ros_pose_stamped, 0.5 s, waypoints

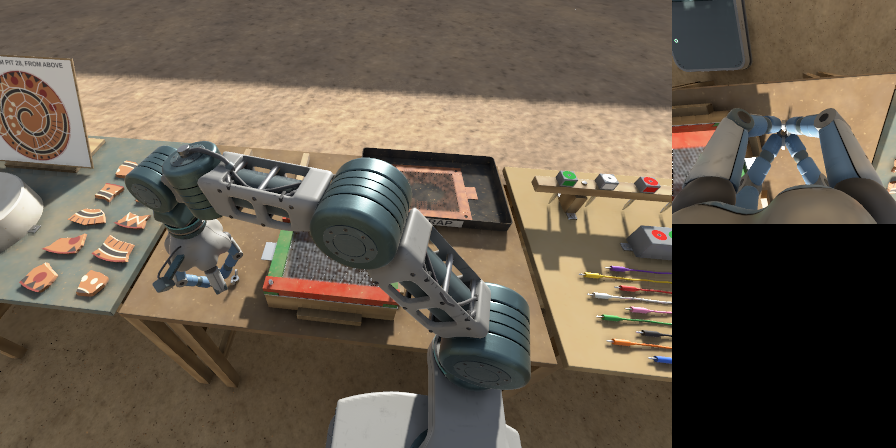R 316 467 117, 0 1 -100, 73 68 0, 14, tips 0 -18 156, 17 0 155, 0 15 155, -16 0 155. Base. Head 9 50. Camera 16 176 688, 64 10 -77, 16 -99 0
pose: {position: {x: 0.3163, y: 0.4670, z: 0.1168}, orientation: {x: -0.400, y: -0.916, z: -0.002, w: 0.002}}
gripper: {position: 0.0141}
thumb: {thumb_x: 0.0000, thumb_y: -0.0179, thumb_z: 0.1557}
index: {index_x: 0.0169, index_y: 0.0000, index_z: 0.1549}
middle: {middle_x: 0.0000, middle_y: 0.0151, middle_z: 0.1547}
ring: {ring_x: -0.0157, ring_y: 0.0000, ring_z: 0.1550}
base: {forward: 0.0000, left: 0.0000, turn_left: 0.000}
head: {pan: 0.156, tilt: 0.872}

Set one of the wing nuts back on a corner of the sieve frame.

pose: {position: {x: 0.3474, y: 0.3765, z: 0.1484}, orientation: {x: -0.400, y: -0.917, z: 0.000, w: 0.001}}
gripper: {position: 0.0001}
thumb: {thumb_x: 0.0000, thumb_y: -0.0139, thumb_z: 0.1537}
index: {index_x: 0.0101, index_y: 0.0000, index_z: 0.1519}
middle: {middle_x: 0.0000, middle_y: 0.0092, middle_z: 0.1527}
ring: {ring_x: -0.0096, ring_y: 0.0000, ring_z: 0.1516}
